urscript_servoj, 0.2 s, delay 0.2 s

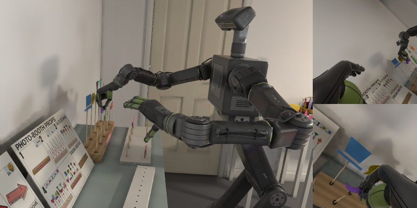R joints 67 24 -61 84 31 -81 55, 633 -113 1000, 8 0 -100, 99 -10 8, 0, tips 16 39 124, 24 50 126, 6 52 125, -10 43 56, -22 42 51. L joints -28 73 31 90 163 -54 -87, 446 423 1107, 55 -56 -62, -43 44 -79, 96, tips 15 12 123, 21 -106 124, 4 -106 125, -13 -107 122, -28 -104 102. Torso joints 469. Base. Camera 452 1234 1371, -6 -97 -24, -100 5 8
servoj([1.1606, 0.4111, -1.0654, 1.4598, 0.5464, -1.4101, 0.9626]) # right
rq_move(255) # right
set_thumb([0.016, 0.039, 0.124]) # right
set_index([0.024, 0.050, 0.126]) # right
set_middle([0.006, 0.052, 0.125]) # right
set_ring([-0.010, 0.043, 0.056]) # right
set_little([-0.022, 0.042, 0.051]) # right
servoj([-0.4940, 1.2713, 0.5365, 1.5756, 2.8378, -0.9425, -1.5263]) # left
rq_move(0) # left
set_thumb([0.015, 0.012, 0.123]) # left
set_index([0.021, -0.106, 0.124]) # left
set_middle([0.004, -0.106, 0.125]) # left
set_ring([-0.013, -0.107, 0.122]) # left
set_little([-0.028, -0.104, 0.102]) # left
set_torso([0.469])
set_base([0.000, 0.000, 0.0000])

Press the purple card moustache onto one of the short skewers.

servoj([1.1222, 0.4172, -1.0770, 1.4745, 0.4960, -1.3825, 0.9991]) # right
rq_move(254) # right
set_thumb([0.017, 0.050, 0.121]) # right
set_index([0.023, 0.045, 0.123]) # right
set_middle([0.005, 0.047, 0.123]) # right
set_ring([-0.011, 0.042, 0.056]) # right
set_little([-0.021, 0.041, 0.051]) # right
set_base([0.000, 0.000, -0.0005])
